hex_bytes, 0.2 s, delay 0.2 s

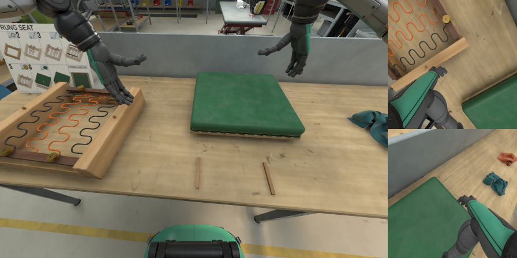R 289 223 478, -46 89 -2, 88 46 12, 96, tips 15 -36 106, 21 130 107, 4 131 108, -12 131 104, -30 123 86. L -170 227 376, 85 53 1, 53 -85 -2, 96, tips 15 36 106, 21 -130 107, 4 -130 108, -13 -131 105, -30 -124 85. Base. Head 0 38. Camera 413, 0 78 63, 100 0 0

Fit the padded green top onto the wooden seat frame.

7F480780080C8018010008008008008008008008008008008008008008008008008008038038008008000008008008008008008008008008008008008008008008007FA6DD79F800800
